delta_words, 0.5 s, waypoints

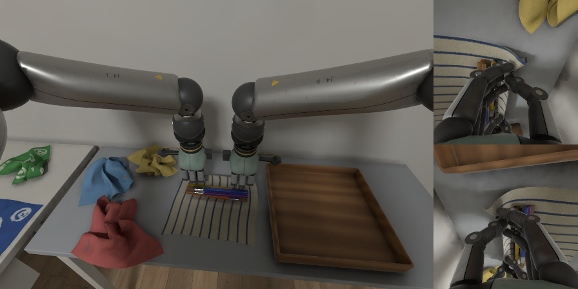R 76 510 422, 2 99 14, -10 14 -99, 0, tips 0 -6 145, 23 -6 143, 0 10 148, -23 0 145. L -65 513 440, 0 99 15, 10 -15 98, 0, tips 0 8 144, 23 5 143, 0 -9 148, -23 0 145. Base. Camera 551, 0 66 76, 100 0 0

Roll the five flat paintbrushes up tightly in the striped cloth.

R up 6 near 20 tipaway 9 tipright 1t500515492i500500500m500488495r500496498 L left 4 up 6 near 20 tipaway 8 tipright 1t500487493i500500500m500511495r500504498 B500500500
